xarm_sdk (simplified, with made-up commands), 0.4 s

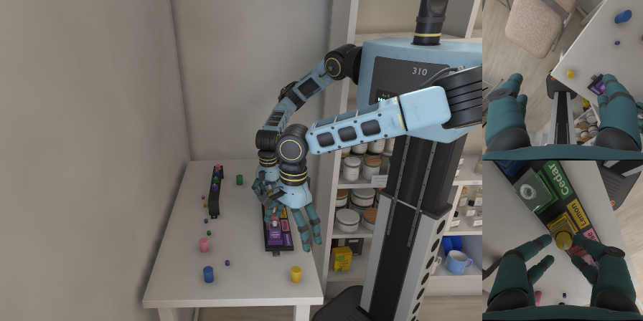R 330 -304 93, 0 2 -100, -34 94 2, 30, tips 19 -23 131, 19 23 131, -19 22 131, -19 -22 131. L 520 0 243, 0 0 -100, 0 -100 0, 112, tips 19 66 131, 19 -66 131, -19 -66 131, -19 66 131. Base. Camera 958 430 741, -51 -73 -46, -81 59 -4
right.set_servo_cartesian([330.2, -303.5, 92.8, 178.7, 0.5, -160.3])
right.set_gripper_position(225)
right.move_thumb(18.7, -22.9, 130.9)
right.move_index(18.6, 22.8, 130.7)
right.move_middle(-18.6, 21.7, 130.8)
right.move_ring(-18.6, -21.6, 130.7)
left.set_servo_cartesian([519.8, 0.1, 242.5, -179.9, 0.1, 0.0])
left.set_gripper_position(850)
left.move_thumb(18.6, 66.1, 131.0)
left.move_index(18.6, -66.1, 131.0)
left.move_middle(-18.6, -66.1, 131.0)
left.move_ring(-18.6, 66.1, 131.0)
base.move(0.0, 0.0, 0.0)

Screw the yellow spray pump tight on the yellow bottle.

right.set_servo_cartesian([318.4, -293.4, 92.9, 179.4, 0.6, -98.8])
right.set_gripper_position(223)
right.move_thumb(18.7, -23.5, 130.8)
right.move_index(18.6, 22.5, 130.7)
right.move_middle(-18.6, 21.6, 130.8)
right.move_ring(-18.6, -22.6, 130.7)
left.set_servo_cartesian([519.9, 0.0, 242.4, -180.0, 0.2, 0.0])
base.move(0.0, -0.1, 0.0)
